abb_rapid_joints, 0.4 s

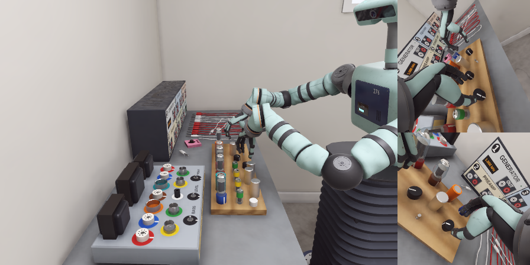R joints 51 50 -38 110 68 -101 86, 549 -194 80, 0 0 -100, 100 -1 0, 40, tips 12 13 104, 18 66 105, 4 66 105. L joints 62 27 -42 92 83 -86 23, 525 -18 80, 1 0 -100, -47 89 0, 40, tips 13 -13 105, 18 -65 105, 4 -66 105. Torso joints 222. Base. Camera 656 867 494, 5 -94 -35, -100 -4 -3
T_ROB_R: MoveAbsJ [51.4,50.3,-38.0,110.3,68.3,-101.2,86.1], vmax, fine, tool0;
T_ROB_R: g_MoveTo 40.4;
T_ROB_R: Set_thumb [12.1,12.8,104.0];
T_ROB_R: Set_index [17.7,65.5,105.2];
T_ROB_R: Set_middle [3.5,65.9,104.8];
T_ROB_L: MoveAbsJ [62.4,26.6,-42.1,92.2,83.5,-85.8,23.2], vmax, fine, tool0;
T_ROB_L: g_MoveTo 40.3;
T_ROB_L: Set_thumb [12.8,-12.7,104.5];
T_ROB_L: Set_index [17.7,-65.5,105.2];
T_ROB_L: Set_middle [3.5,-65.8,104.8];
Set_torso [222.4];
Set_base [0.0,0.0,0.0];

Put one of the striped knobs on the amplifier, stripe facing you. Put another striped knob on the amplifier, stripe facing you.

T_ROB_R: MoveAbsJ [50.5,49.6,-38.6,110.0,66.5,-100.4,86.4], vmax, fine, tool0;
T_ROB_R: g_MoveTo 40.8;
T_ROB_R: Set_thumb [12.3,12.5,104.0];
T_ROB_R: Set_index [17.7,65.7,105.2];
T_ROB_R: Set_middle [3.5,65.3,104.8];
T_ROB_L: MoveAbsJ [60.6,26.0,-41.5,92.0,82.1,-85.4,21.8], vmax, fine, tool0;
T_ROB_L: g_MoveTo 40.5;
T_ROB_L: Set_thumb [12.3,-12.6,104.0];
T_ROB_L: Set_index [17.7,-65.7,105.2];
T_ROB_L: Set_middle [3.5,-65.9,104.9];
Set_base [0.0,0.1,0.0];
